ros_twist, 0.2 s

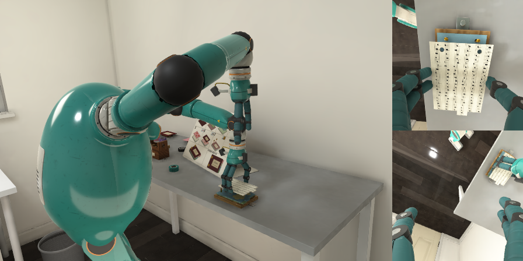R 310 -384 325, 0 0 -100, 68 73 1, 126, tips 0 -75 146, 12 74 147, -12 74 147. L 422 -187 60, -4 0 -100, 96 27 -3, 83, tips 0 52 145, 12 -48 146, -12 -48 147. Base. Camera -166 -1067 539, 43 87 -24, 89 -45 -6

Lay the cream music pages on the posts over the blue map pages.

right_twist: {linear: {x: 0.000, y: 0.000, z: 0.000}, angular: {x: 0.00, y: 0.00, z: 0.00}}
right_gripper: {position: 0.126}
right_thumb: {thumb_x: 0.000, thumb_y: 0.000, thumb_z: 0.000}
right_index: {index_x: 0.000, index_y: 0.000, index_z: 0.000}
right_middle: {middle_x: 0.000, middle_y: 0.000, middle_z: 0.000}
left_twist: {linear: {x: 0.003, y: -0.005, z: -0.007}, angular: {x: 0.00, y: 0.00, z: 0.00}}
left_gripper: {position: 0.068}
left_thumb: {thumb_x: 0.000, thumb_y: 0.000, thumb_z: 0.000}
left_index: {index_x: 0.000, index_y: 0.000, index_z: 0.000}
left_middle: {middle_x: 0.000, middle_y: 0.000, middle_z: 0.000}
cmd_vel: {linear: {x: 0.000, y: 0.000}, angular: {z: 0.00}}
